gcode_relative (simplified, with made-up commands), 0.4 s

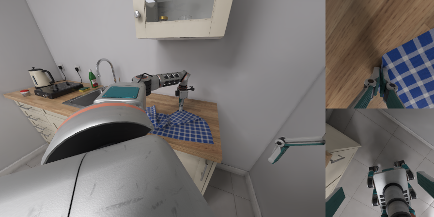R 417 44 1132, 0 0 -100, 0 -100 0, 144. L 535 717 928, 0 0 -100, -30 -95 0, 2. Camera 87 82 1392, 35 78 -51, 91 -41 0

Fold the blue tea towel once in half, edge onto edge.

T1 G91 G1 X0.0 Y0.0 Z0.0 A0.0 B0.0 C0.0 S144.0
T2 G91 G1 X-1.3 Y-1.5 Z1.2 A0.0 B0.0 C0.0 S0.0
